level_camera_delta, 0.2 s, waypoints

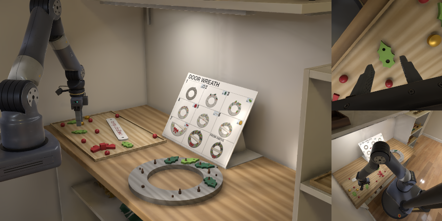R -403 599 1756, 0 100 0, -9 0 100, 53. Base. Camera 1460, -1 30 95, 100 3 0

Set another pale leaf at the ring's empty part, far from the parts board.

R499503500500501500500 B500500500
